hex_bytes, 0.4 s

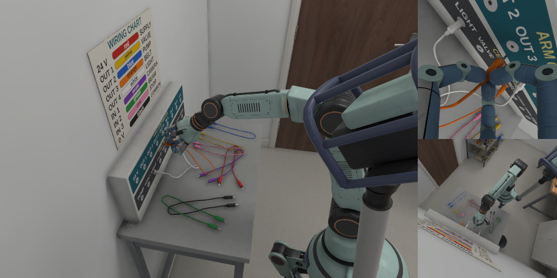R -149 665 762, -65 74 14, -16 -32 93, 6, tips 0 -11 133, 10 6 128, -9 7 133. Base. Camera 829, -1 64 77, 100 2 0

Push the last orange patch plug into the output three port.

81080A815800800800FFF8007ED8138178168177E881181E800800800
